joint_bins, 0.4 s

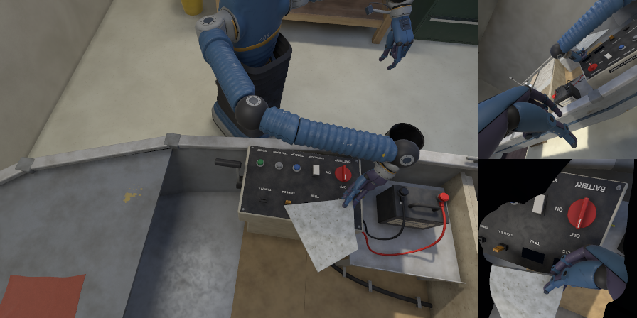R joints 110 21 -101 61 69 -109 -70, 946 -302 162, 19 -95 -25, -12 23 -96, 2, tips 16 35 145, 22 53 143, 6 51 142, -11 52 137. L joints 118 56 -80 123 80 -72 47, 642 165 279, 16 -7 -98, -89 41 -17, 24, tips 16 -14 144, 15 -72 142, 6 -34 81, -9 -32 70. Torso joints 236. Camera 919 -710 1022, -34 23 -91, 59 81 -2

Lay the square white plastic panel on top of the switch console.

123 87 128 81 132 124 131 0 128 128 128 128 128 128 128 128 128 128 128 128 129 128 128 128 128 127 128 55 128 128 128 128 128 128 128 128 128 128 128 128 127
